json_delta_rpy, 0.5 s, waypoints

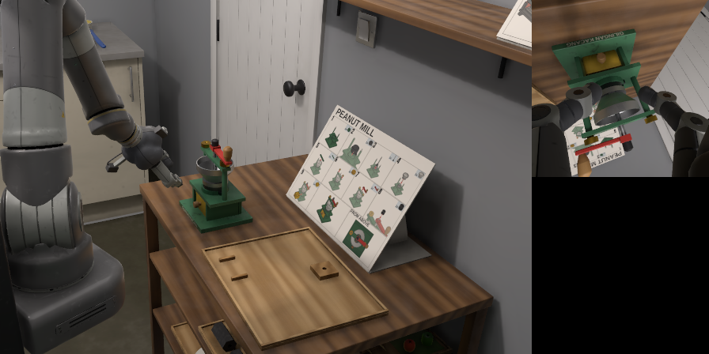R 539 260 155, 67 5 -74, 32 88 35, 45, tips 0 -35 176, 30 125 157, 0 33 178, -30 123 159. Camera -350 -863 855, 67 60 -45, 68 -73 4

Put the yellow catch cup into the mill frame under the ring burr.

{"done": true}
